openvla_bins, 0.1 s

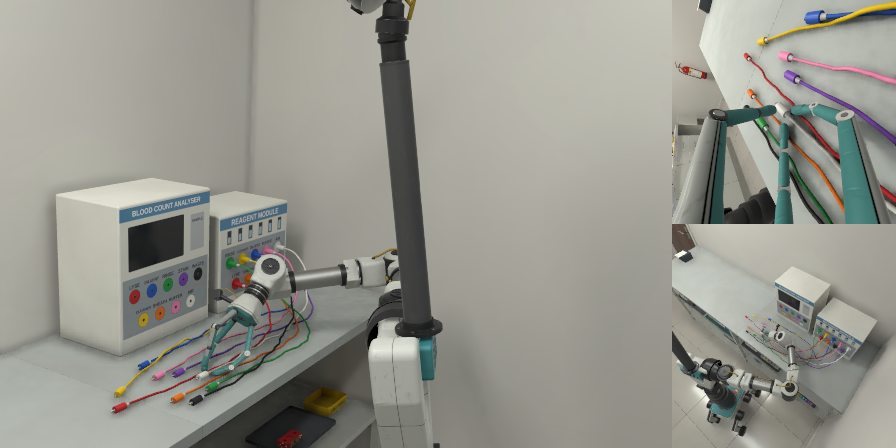R -298 337 1705, -45 73 -51, 28 66 69, 26, tips 0 -20 199, 17 10 199, -16 10 199. Base. Camera 1660, 6 -97 -23

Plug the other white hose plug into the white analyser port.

128 129 127 128 128 128 31 128 130 128 127 127 128 130 127 128 128 128 128
